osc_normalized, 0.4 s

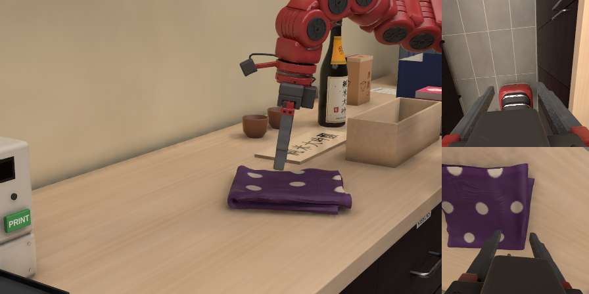R 516 -503 90, 6 -11 -99, 91 40 1, 54. L 659 -49 202, 0 0 -100, 0 -100 0, 80. Camera 1584 58 407, -82 -52 -24, -54 84 1

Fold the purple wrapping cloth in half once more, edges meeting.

[0.091, -0.045, -0.075, -0.009, 0.009, 0.009, -0.34, 0.002, 0.003, -0.001, 0.000, 0.000, 0.000, -1.00]
